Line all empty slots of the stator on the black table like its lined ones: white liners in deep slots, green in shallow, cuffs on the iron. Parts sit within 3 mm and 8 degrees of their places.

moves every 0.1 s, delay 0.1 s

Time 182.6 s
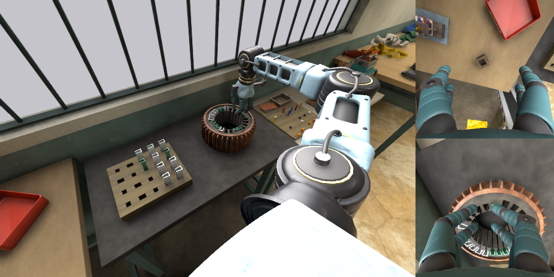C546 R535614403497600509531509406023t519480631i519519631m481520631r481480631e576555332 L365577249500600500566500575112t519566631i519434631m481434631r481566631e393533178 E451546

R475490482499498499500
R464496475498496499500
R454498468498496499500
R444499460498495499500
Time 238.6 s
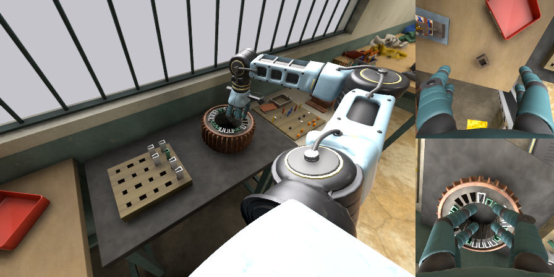C546 R527611381506600506450508414024t518480631i519520632m481519631r481481631e582551327 L365578249500600500566500575112t519566631i519434631m481434631r481566631e393533178 E451546

R423499463497470501500
R419499461497470501500
R418499460497470501500e448520529
R418500460497470501500e440518527
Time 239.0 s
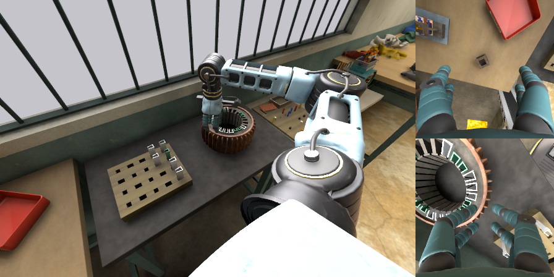C546 R502611370504600504482505402024t518480631i519520632m481519631r481481631e572556335 L365578249500600500566500575112t519566631i519434631m481434631r481566631e393533178 E451546

R419499460497470501500
R420499461498470501500
R422499462498470501500
R427499463498470502500
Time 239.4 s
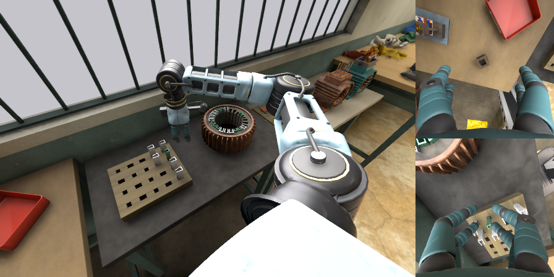C546 R474611357503600502517502401024t518480631i519520632m481519631r481481631e551562343 L365578249500600500566500575112t519566631i519434631m481434631r481566631e393533178 E451546

R437500467498472502500
R449502473499476502500
R464510481499482502500
R477519488499488502500
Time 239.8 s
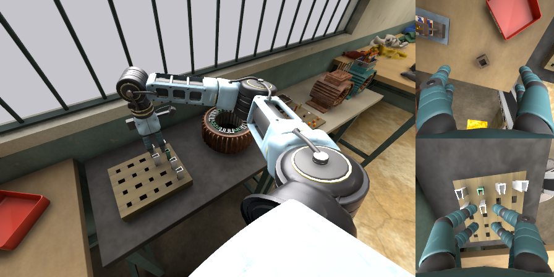C546 R454611346501600500546500411024t518480631i519520632m481519631r481481631e531565344 L365578249500600500566500575112t519566631i519434631m481434631r481566631e394533178 E451546

R489529494500493501500
R496534497500497501500
R500531499
R501523499
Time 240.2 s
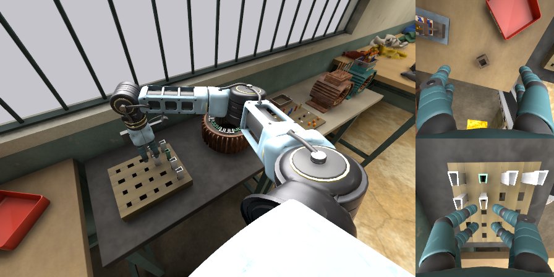C546 R449621344501600500554500416024t518480631i519520632m481519631r481481631e525569343 L365578249500600500566500575112t519566631i519434631m481434631r481566631e394533178 E451546

R501513499
hold
R501502500
hold
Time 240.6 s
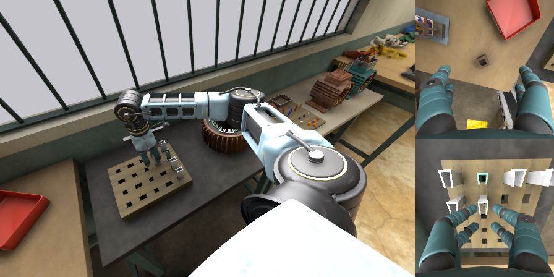C546 R449625344500600500554500416024t518480631i519520632m481519631r481481631e526571343 L365578249500600500566500575112t519566631i519434631m481434631r481566631e393533178 E451546

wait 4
R501499500
hold
hold
Rt500504500i500494499m500496500r500504500
hold
Rt500504500i500494499m500496500r500504500
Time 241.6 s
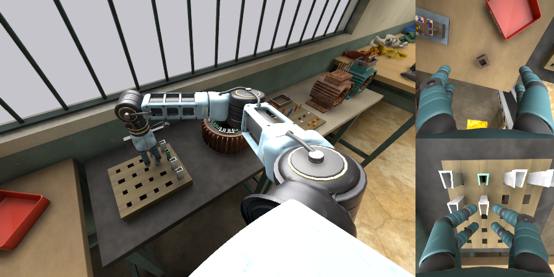C546 R449625344500600500554500416022t518481631i519519631m481519631r481481631e526571343 L365578249500600500566500575112t519566631i519434631m481434631r481566631e394533178 E451546

Rt500504500i500495500m500496500r500504500
Rt500504500i500496500m500496500r500504500
Rt500499500i500501500m500496500r500504500
Rt500499500i500501500m500496500r500504500
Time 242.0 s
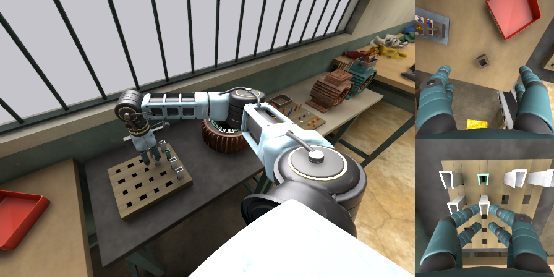C546 R449625344500600500554500416012t518485631i519514631m481514631r481486631e526571343 L365578249500600500566500575112t519566631i519434631m481434631r481566631e394533178 E451546

Rm500496500r500504500
Rm500496500r500504500
Rm500496500r500504500
Rm500496500r500504500
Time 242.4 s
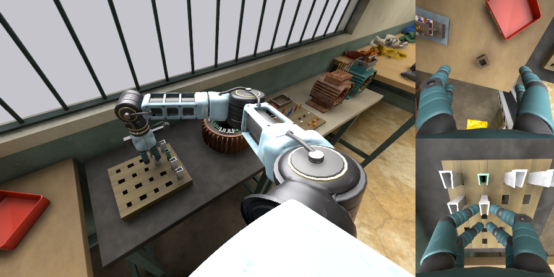C546 R449625344500600500554500416014t518484631i519515631m481509631r481491631e526571343 L365578249500600500566500575112t519566631i519434631m481434631r481566631e394533178 E451546

Rt500501500i500498500m500499500r500501500
Rt500505498i500492497m500494497r500506497
Rt500509497i500486495m500489494r500511494
Rt500510496i500485494m500486493r500513493
hold
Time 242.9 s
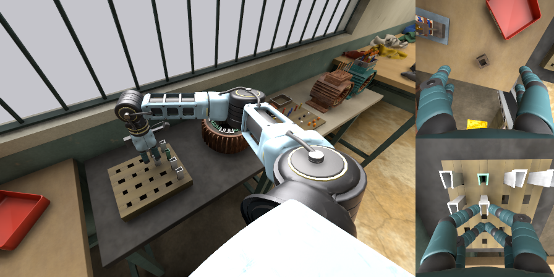C546 R449625344500600500554500416010t518486631i519513631m481506630r481494630e526571343 L365578249500600500566500575112t519566631i519434631m481434631r481566631e394533178 E451546

R502494500
R502485499
R501468499
R501450499
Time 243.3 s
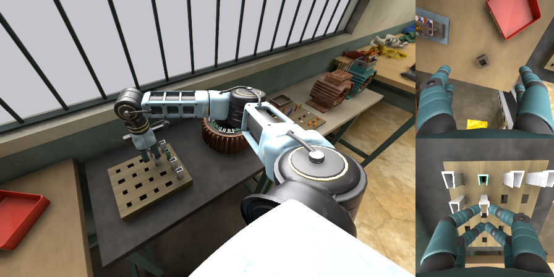C546 R449623344500600500554500416010t518487630i519512631m481506630r481494630e526570343 L365578249500600500566500575112t519566631i519434631m481434631r481566631e394533178 E451546

R501438500500502500500
R504435502500504500500
R510444505500508500500
R521462511500513499500
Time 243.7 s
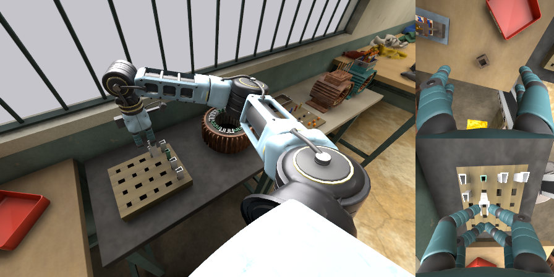C546 R450603345500600500551500414010t518487630i519512631m481506630r481494630e525564344 L365578249500600500566500575112t519566631i519434631m481434631r481566631e394533178 E451546

R535480518500518499500e528488504
R549492526499522500500e544493503
R563497532499523500500
R574499536499524500500
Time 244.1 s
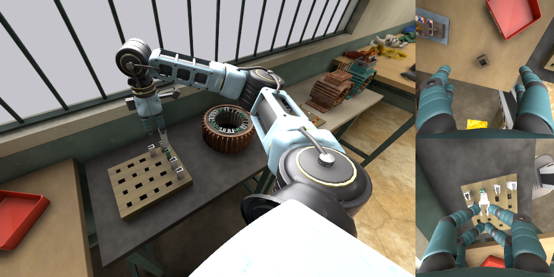C546 R461596351500600500532500405010t518487630i519512631m481506630r481494630e533560345 L366578249500600500566500575112t519566631i519434631m481434631r481566631e394533178 E451546

R580499539499524499500
R583500540499524499500
R584499541499524499500
R584500540500524499500
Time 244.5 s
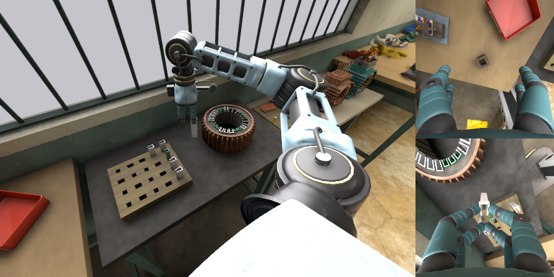C546 R487596364499600499505499400010t518487630i519512631m481506630r481494630e556558342 L365577249500600500566500575112t519566631i519434631m481434631r481566631e393533178 E451546

R584499540500524499500
R584500540500524499500
R579500537499524499500
R570500533500522499500
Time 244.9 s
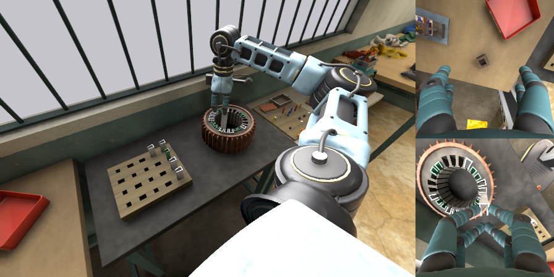C546 R515596378499600498477498403010t518487630i519512631m481506630r481494630e574554334 L365577249500600500566500575112t519566631i519434631m481434631r481566631e393533178 E451546

R556501526500519499500
R541505519500514499500
R526508512500509500500
R514508506500505500500
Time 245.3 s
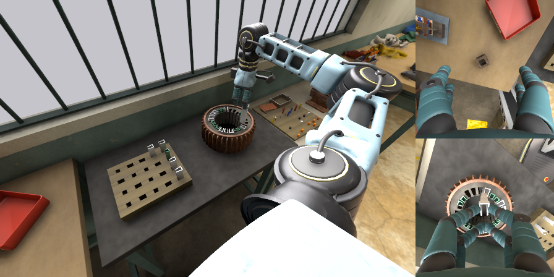C546 R533597387499600497458497410009t518487630i519512631m481506630r481494630e580551328 L365577249500600500566500575112t519566631i519434631m481434631r481566631e393533178 E451546

R506506502
hold
R500501499
hold
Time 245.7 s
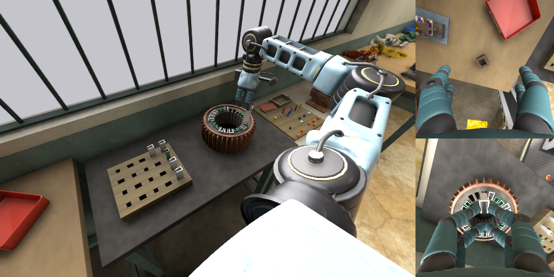C546 R535599388498600497455497411009t518487630i519512631m481506630r481494630e581551328 L365578249500600500566500575112t519566631i519434631m481434631r481566631e393533178 E451546

hold
hold
hold
R499499498
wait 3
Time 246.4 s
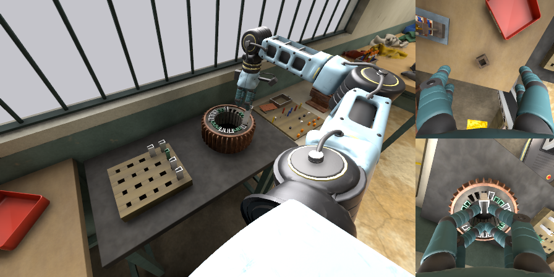C546 R535599388499600497455497411009t518487630i519512631m481506630r481494630e581551328 L365577249500600500566500575112t519566631i519434631m481434631r481566631e393533178 E451546

hold
R498501499499500497500
R496502499498501494500
R496504499498501494500
R498505499
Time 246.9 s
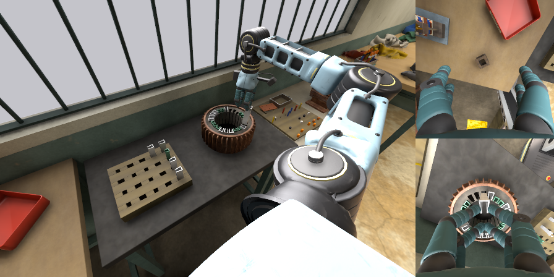C546 R534600388501600496455497411009t518487630i519512631m481506630r481494630e580552329 L365577249500600500566500575112t519566631i519434631m481434631r481566631e393533178 E451546

R500505499500500498500
R501505499
R500505499
R500505499
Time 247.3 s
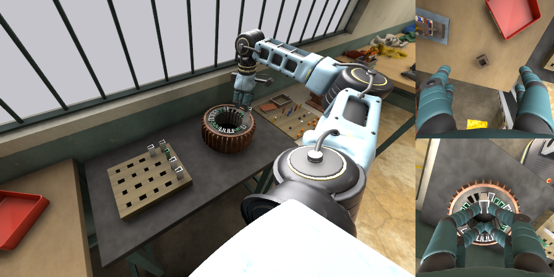C546 R534601388505600495454498411009t518487630i519512631m481506630r481494630e578552330 L365577249500600500566500575112t519566631i519434631m481434631r481566631e393533178 E451546

R500505499
R500505498
hold
hold
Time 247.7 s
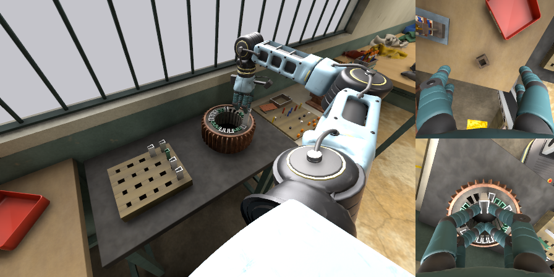C546 R534603388505600495454498411009t518487630i519512631m481506630r481494630e578552330 L365578249500600500566500575112t519566631i519434631m481434631r481566631e393533178 E451546

hold
hold
R500504499
R500508499
R501517499
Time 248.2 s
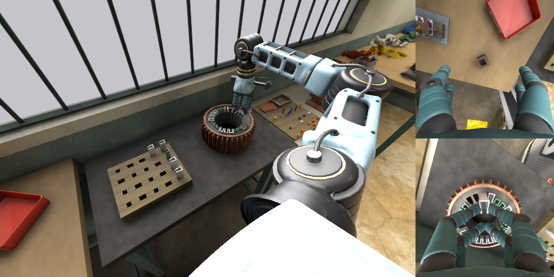C546 R534604388505600496454498411009t518487630i519512631m481506630r481494630e578552330 L365578249500600500566500575112t519566631i519434631m481434631r481566631e393533178 E451546

R501524499
R501530499
R500531499
R500526499
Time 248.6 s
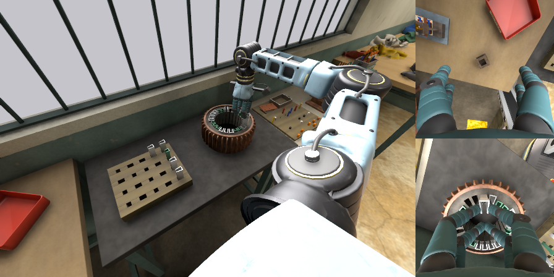C546 R534611388505600495454498411009t518487630i519512631m481506630r481494630e578553330 L365578249500600500566500575112t519566631i519434631m481434631r481566631e393533178 E451546

R500519499
R500511499
hold
R500502499
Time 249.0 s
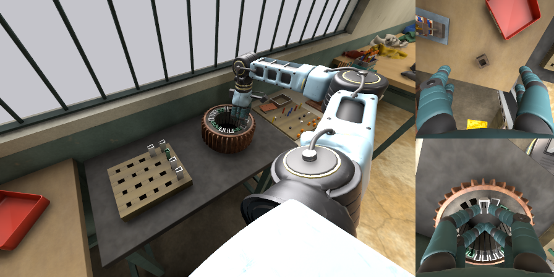C546 R534618388505600495454498411009t518487630i519512631m481506630r481494630e578553331 L365578249500600500566500575112t519566631i519434631m481434631r481566631e393533178 E451546

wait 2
Rt500504499i500493497m500494497r500506497
Rt500499500i500499500m500499500r500499500
Rt500498500i500502500m500502500r500498500
Rt500496500i500504500m500504500r500496500
Rt500494500i500507500m500511500r500490500
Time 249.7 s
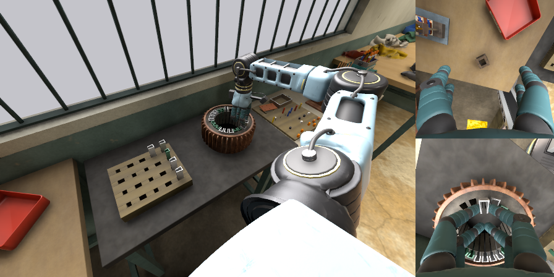C546 R534618388505600495454498411012t518485630i519513631m481507630r481492630e578553331 L365578249500600500566500575112t519566631i519434631m481434631r481566631e393533178 E451546

Rt500494500m500511500r500490500
Rt500498501r500492501
Ri500501500m500505500
R501494499r500497500
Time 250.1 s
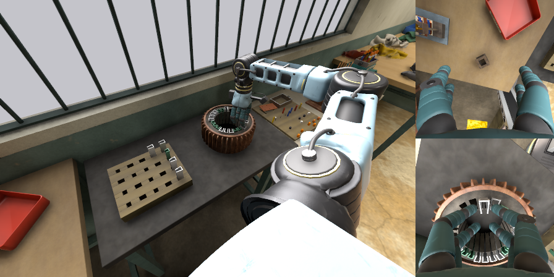C546 R534618388505600495454498411024t518479630i519519631m481517630r481483630e578553330 L365577249500600500566500575112t519566631i519434631m481434631r481566631e393533178 E451546

R501485499r500498500
R504480501503500500500
R510483503507499500500
R515490504509499501500
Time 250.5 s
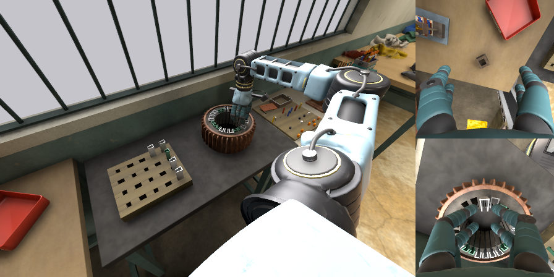C546 R534615388505600496454499411023t518480631i519520631m481519631r481481631e579553330 L365577249500600500566500575112t519566631i519434631m481434631r481566631e393533178 E451546

R516496504509499501500
R512503503507500501500
R507510502505500500500
R503515500
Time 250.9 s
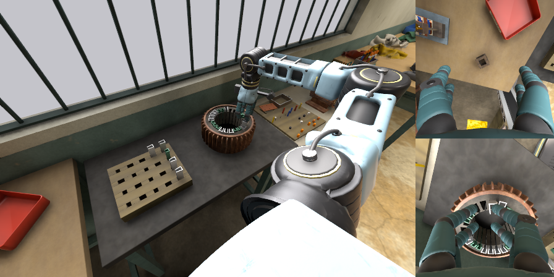C546 R539613390504600506455507411023t518480631i519520631m481519631r481480631e583550326 L365577249500600500566500575112t519566631i519434631m481434631r481566631e393533178 E451546

R501516499
R500513499
R500509499i500502501
hold
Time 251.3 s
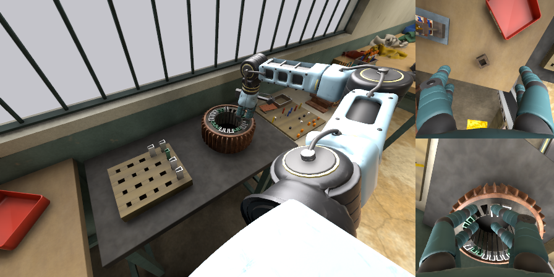C546 R539617391504600508455509411022t518480631i519518630m481519631r481480631e583550326 L365578249500600500566500575112t519566631i519434631m481434631r481566631e393533179 E451546

hold
hold
R501490500i500503502e501502500
R499481499500499500500i500504502e502504499
R493476497500496500500i500502501e500503500
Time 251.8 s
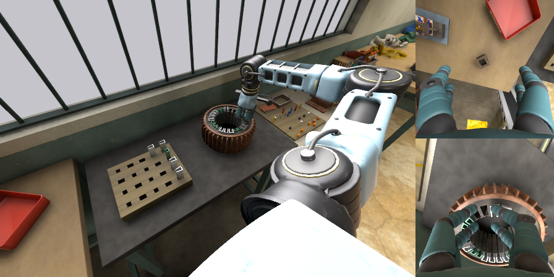C546 R539618391504600508455509411022t518480631i519519631m481519631r481480631e583550326 L365578249500600500566500575112t519566631i519434631m481434631r481566631e393533178 E451546

R483479492499492500500
R468486487498487500500i500499499
R454493482498483500500
R437498476498479499500
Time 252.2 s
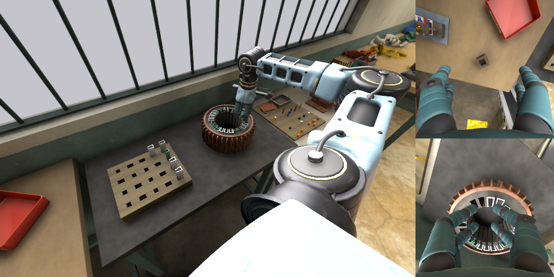C546 R535611389504600507462508408024t518480631i519520632m481519631r481480631e582551327 L365578249500600500566500575112t519566631i519434631m481434631r481566631e393533178 E451546

R425500472498477499500
R416499468497476500500
R412499466497476500500
R411499466497476501500
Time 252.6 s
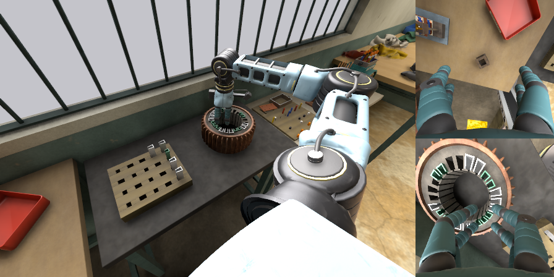C546 R511611380503600506486506401023t518480631i519520631m481519631r481480631e573555334 L365578249500600500566500575112t519566631i519434631m481434631r481566631e393533178 E451546

R411499466498476501500
R411499466498476501500e430515520
R412499466498476501500e424511515
R414499467498476501500e424507508
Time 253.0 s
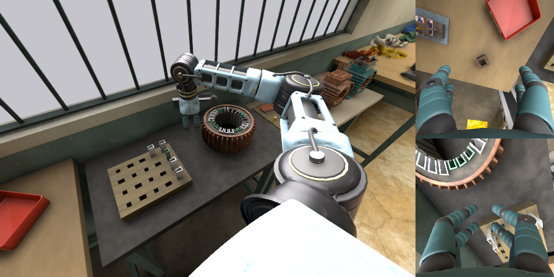C546 R481611369502600503514503401023t518480631i519520631m481519631r481480631e553562343 L365578249500600500566500575112t519566631i519434631m481434631r481566631e393533178 E451546

R419499468498476501500
R430500472498478501500
R444502477499480502500
R461510484499485502500
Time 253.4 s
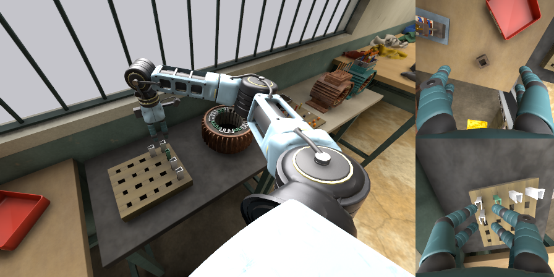C546 R454611359502600501541500409023t518480631i519520631m481519631r481480631e528564344 L365578249500600500566500575112t519566631i519434631m481434631r481566631e394533178 E451546

R475519490500490502500
R487530495500495501500
R495534498
R499531499
